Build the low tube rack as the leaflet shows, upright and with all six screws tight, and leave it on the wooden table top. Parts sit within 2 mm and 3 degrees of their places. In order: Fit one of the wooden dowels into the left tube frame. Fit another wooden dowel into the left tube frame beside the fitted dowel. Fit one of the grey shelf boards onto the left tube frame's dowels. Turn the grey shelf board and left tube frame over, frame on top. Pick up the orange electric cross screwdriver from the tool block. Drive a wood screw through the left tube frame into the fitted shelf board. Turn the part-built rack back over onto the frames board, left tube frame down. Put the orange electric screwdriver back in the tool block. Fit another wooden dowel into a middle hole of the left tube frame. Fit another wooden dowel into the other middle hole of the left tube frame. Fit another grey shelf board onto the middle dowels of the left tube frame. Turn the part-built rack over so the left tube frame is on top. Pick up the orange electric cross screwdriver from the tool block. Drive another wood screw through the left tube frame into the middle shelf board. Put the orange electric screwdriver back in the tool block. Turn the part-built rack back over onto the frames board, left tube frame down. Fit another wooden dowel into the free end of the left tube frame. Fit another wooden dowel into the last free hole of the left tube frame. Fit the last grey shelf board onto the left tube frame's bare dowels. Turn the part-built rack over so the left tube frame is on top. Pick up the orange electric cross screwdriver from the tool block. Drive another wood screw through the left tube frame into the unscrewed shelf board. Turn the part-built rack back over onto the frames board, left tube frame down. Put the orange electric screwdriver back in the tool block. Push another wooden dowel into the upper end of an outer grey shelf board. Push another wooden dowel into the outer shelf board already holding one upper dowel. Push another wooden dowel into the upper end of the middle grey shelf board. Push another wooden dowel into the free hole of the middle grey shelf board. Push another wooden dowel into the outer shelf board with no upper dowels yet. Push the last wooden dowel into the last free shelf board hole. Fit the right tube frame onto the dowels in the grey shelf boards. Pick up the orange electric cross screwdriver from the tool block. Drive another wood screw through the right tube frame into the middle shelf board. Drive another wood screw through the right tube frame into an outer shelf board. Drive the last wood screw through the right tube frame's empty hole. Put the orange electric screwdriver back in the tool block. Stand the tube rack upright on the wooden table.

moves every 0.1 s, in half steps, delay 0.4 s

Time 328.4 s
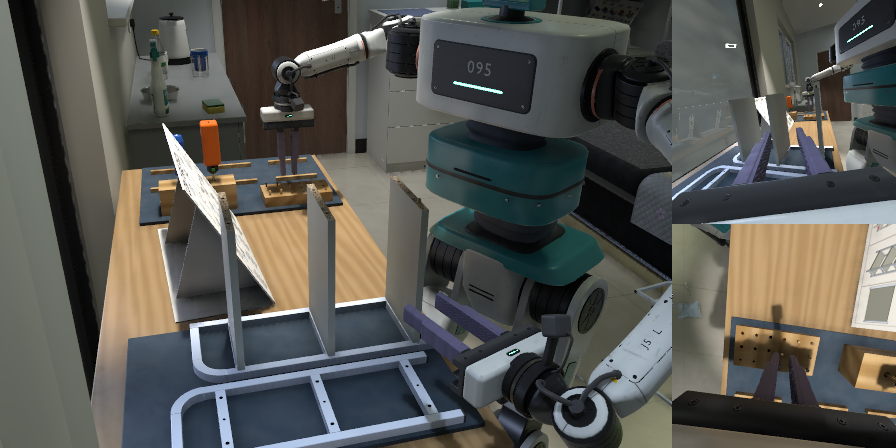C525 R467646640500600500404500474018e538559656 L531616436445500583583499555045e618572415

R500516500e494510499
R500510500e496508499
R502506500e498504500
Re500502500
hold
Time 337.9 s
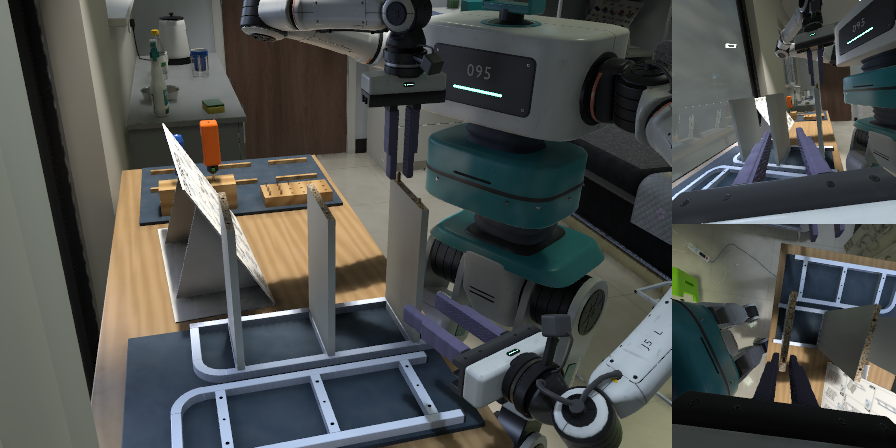C525 R527595504500600500404500474018e468534550 L531616436445500583583499555045e619573414

R484500497
R488512498
R494520499
R498524500
R500526500
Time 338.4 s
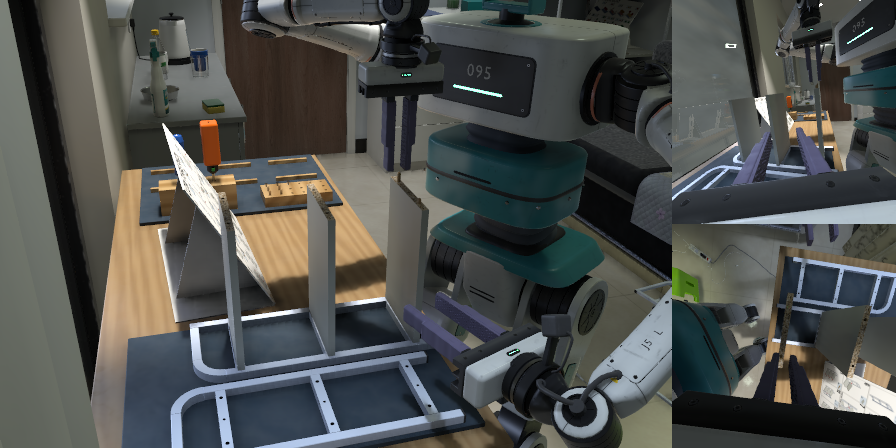C525 R525591503500600500404500474018e467532551 L531616436445500583583499555045e619573414

R500538500
R500540500
R500536500
R500524500
R498508500
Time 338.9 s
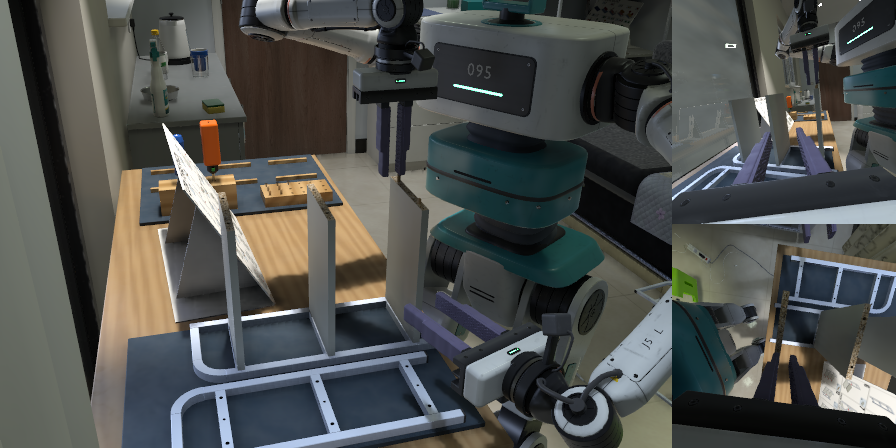C525 R524593503501600499404500474018e466535552 L531616437445500583583499555045e619573414

R496486501
R489464506
R469458523
R446470539
R424488557
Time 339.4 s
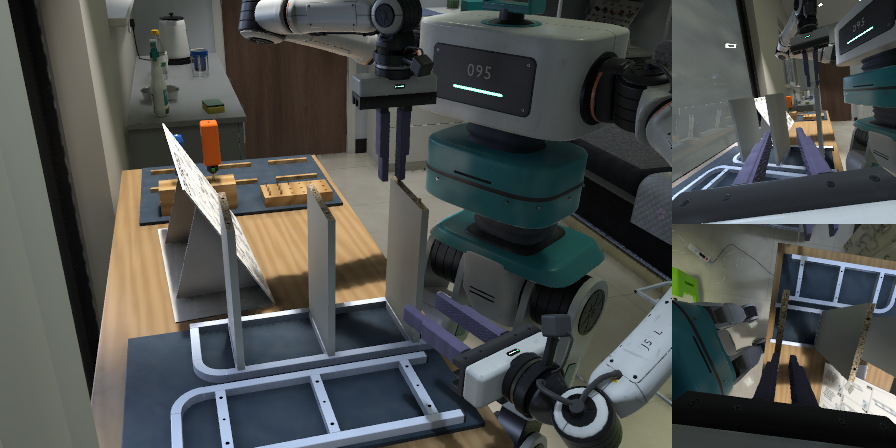C525 R524595503501600500404501474018e466536552 L531617437445500583583499555045e619573414

R411504571498500500500
R410512579e486534632
R413516583500502502500
R418522588
R422528591
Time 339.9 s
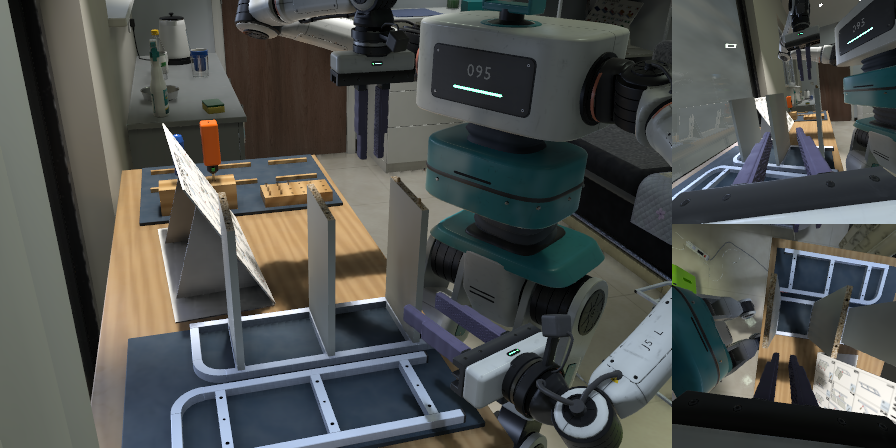C525 R512588511500600499404500474018e462536566 L531616436445500583583499555045e619573414

R427532594
R433534597
R439538598
R444542601
R450546603
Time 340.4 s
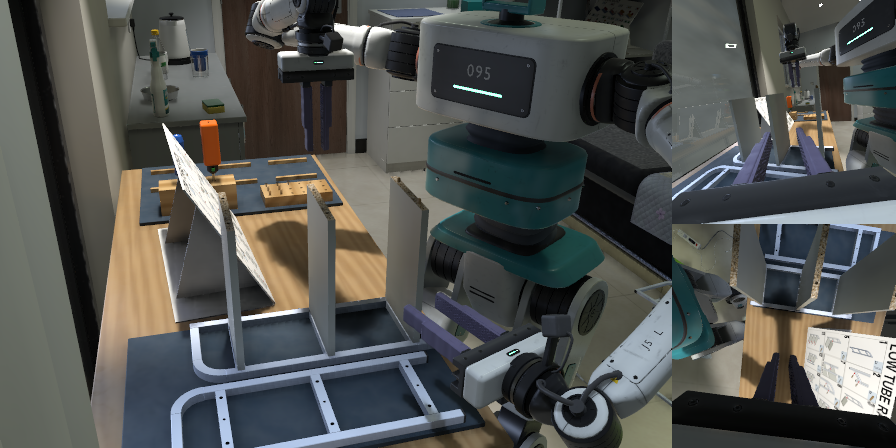C525 R489593534501600498403500475018e463547603 L531616436445500583583499555045e619573414

R456548604
R460550602e595516571 Le500502500
R466554604e595516558
R472556605502500502500e591510546
R476558605e590504539
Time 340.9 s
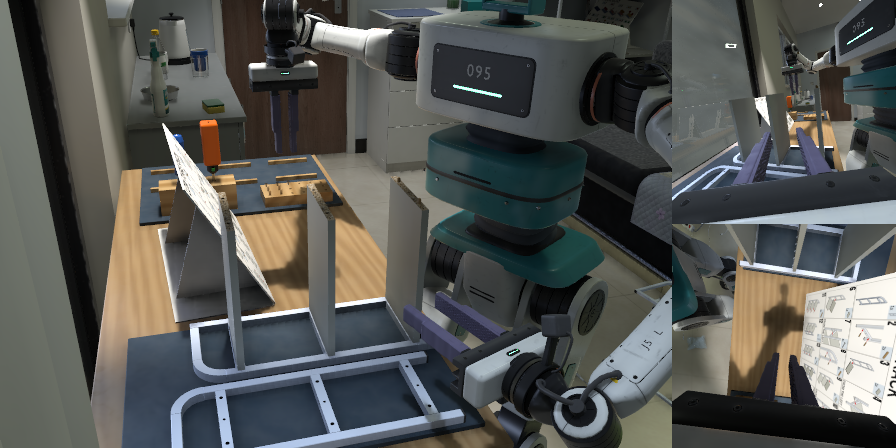C525 R472604562500600498403500474018e483556635 L531616436445500583583499555045e619573414

R482560605e582504528
R487564603502500500500
R491564602
R497564603
R502564598e551504508
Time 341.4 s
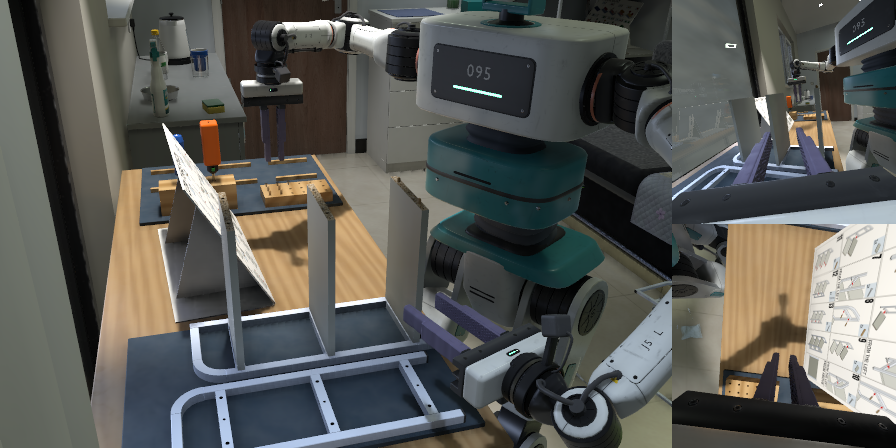C525 R463619591500600498403499475018e510559651 L531616436445500583583499555045e619573414

R505562591504498501500e540510503
R506546568
R504530543
R502516523
R501504506
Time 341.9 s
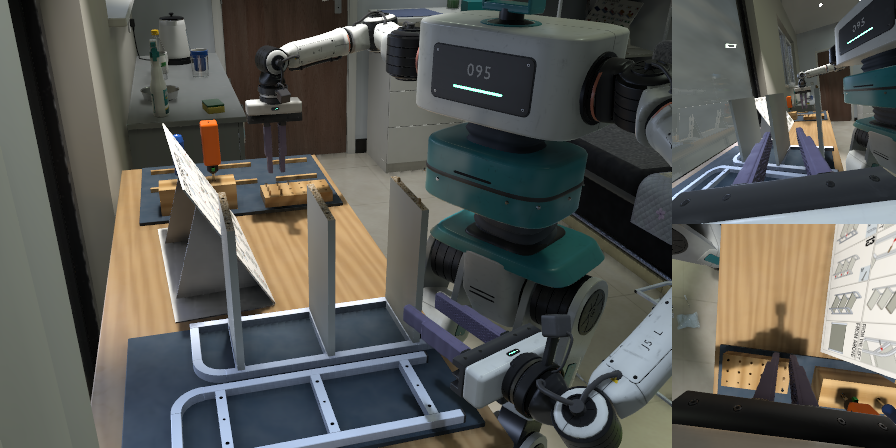C525 R462637619500600498403500475018e527558655 L531617436445500583583499555045e619573414

hold
hold
hold
hold
hold
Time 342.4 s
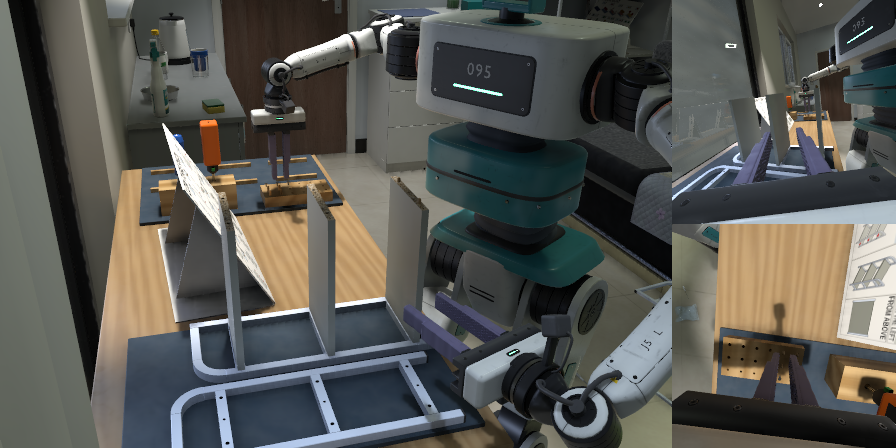C525 R463645630500600500404500474018e531559656 L531617436445500583583499555045e619573414

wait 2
R500510500
R500520500
R498528502
R500532502
R500528500e496512499
R500522500
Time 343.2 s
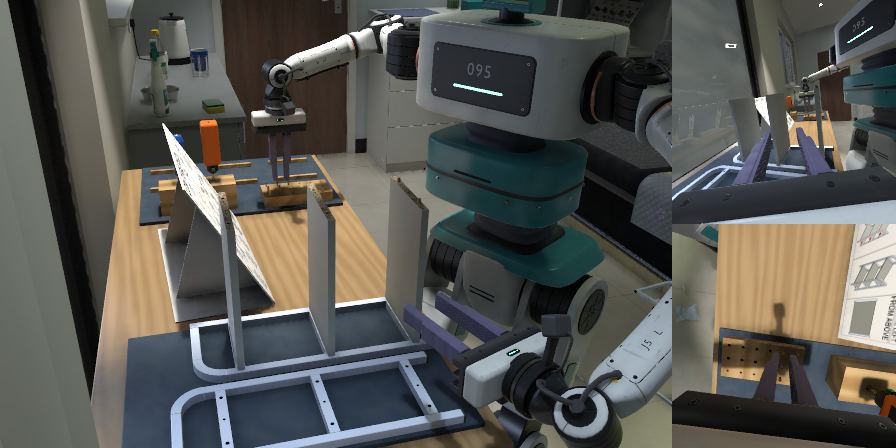C525 R463646630500600500404500474018e531559656 L531616436445500583583499555045e619573414

R500516500
R500512500
hold
hold
hold
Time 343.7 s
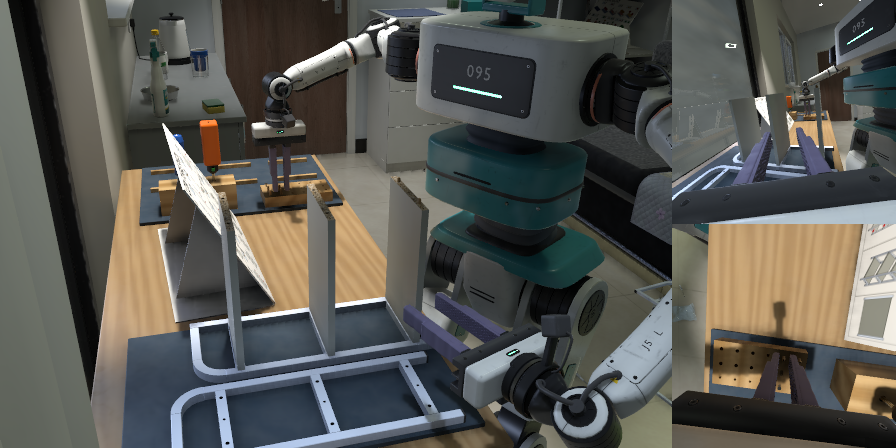C525 R463654631500600500404500474018e529561655 L531616436445500583583499555045e619573414

R500500500500500500482
hold
hold
hold
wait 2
R500496500
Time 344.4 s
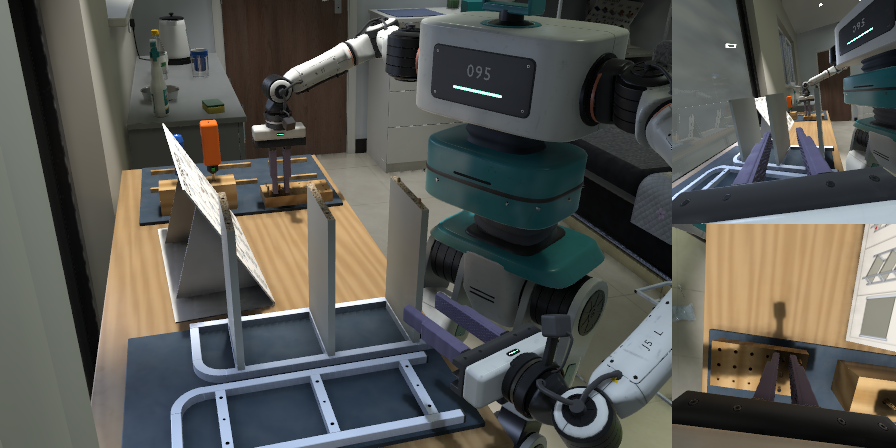C525 R463655631500600500404500474018e529561655 L531616436445500583583499555045e619573414

R500490500
R500480500
R500468500
R503460496
R503456486498500498500e508494501
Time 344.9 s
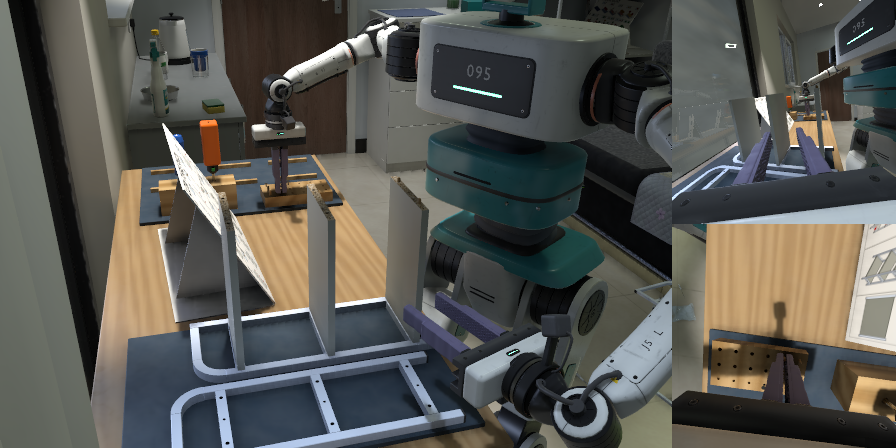C525 R462654631500600500404500474004e529561655 L531616436445500583583499555045e619573414

R506454467e498498500
R511450439499500496500e486494499
R516446415500500492500e470496498
R521444400498500491500e452498493
R522444394498502491500e445498492
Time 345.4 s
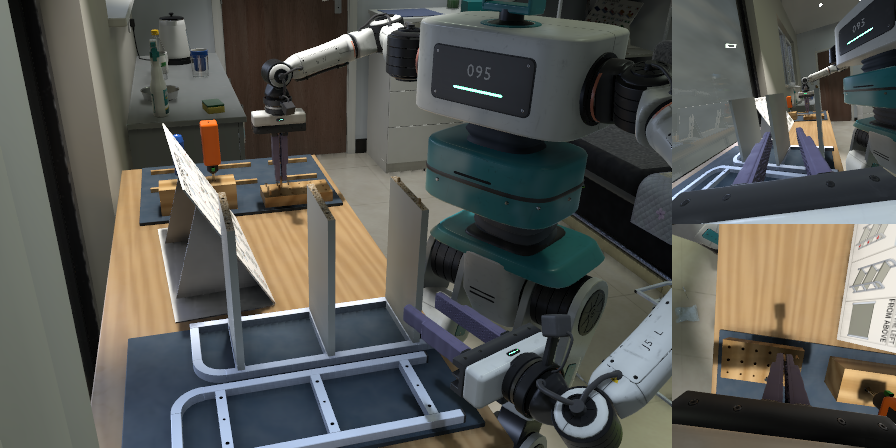C525 R463644628500600499403500474004e531559656 L531616436445500583583499555045e619573414

R522446392500502492500e431502487
R520446392499504494500
R520446392499504496500
R520446392499504496500
R518446392498504498500
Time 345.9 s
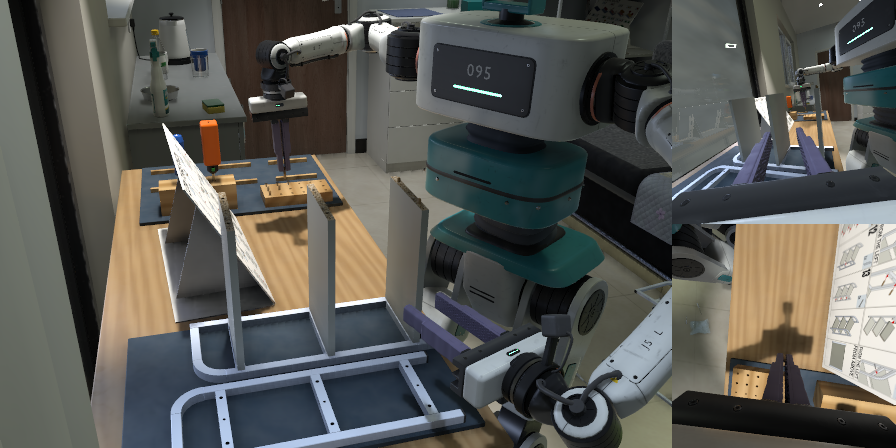C525 R468629603506600499403506475004e522558654 L531616436445500583583499555045e619573414

R516448391498506500500
R514448391
R512446390498504502500
R511446388495504503500
R509448388495502505500e422478396
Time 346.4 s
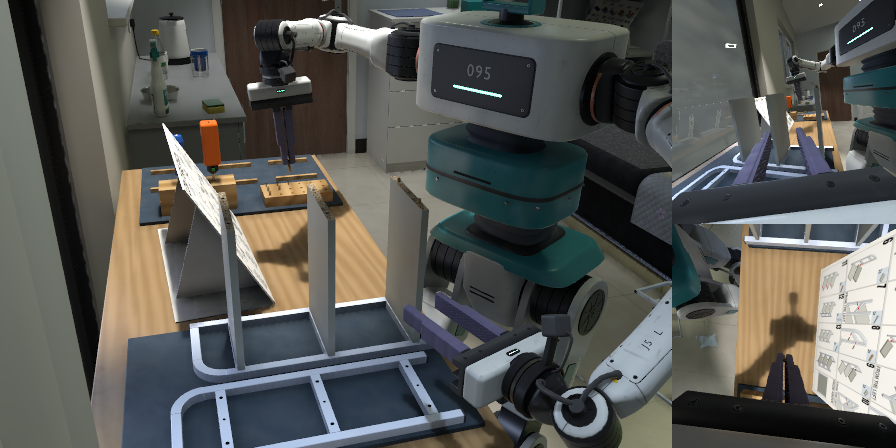C525 R473613573509600499403508478004e497557645 L531616436445500583583499555045e619573414

R507450389495502505500e435470392
R507450387495500507500e447464390
R507452387495498507500
R507454385494498509500
R508458383494498509500
